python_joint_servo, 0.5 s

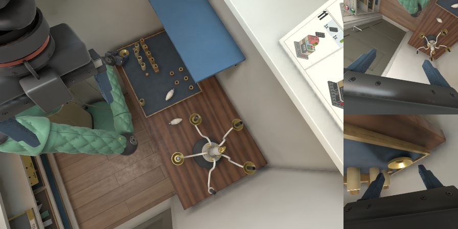R joints 38 9 -103 107 -5 -56 56, 368 335 58, 36 67 -65, -88 47 0, 80. L joints 124 1 -71 90 126 -89 43, 464 -316 933, -6 -28 -96, 83 51 -20, 110. Torso joints 916. Base. Camera 601 -400 1215, 5 24 -97, 99 -11 2
right.servo_j([0.659, 0.157, -1.799, 1.869, -0.090, -0.970, 0.982])
right.gripper.move(0.080)
left.servo_j([2.164, 0.017, -1.245, 1.570, 2.191, -1.557, 0.746])
left.gripper.move(0.110)
torso.move(0.916)
base.move(0.000, 0.000, 0.000)

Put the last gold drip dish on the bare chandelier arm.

right.servo_j([0.650, 0.121, -1.801, 1.781, -0.097, -0.918, 0.992])
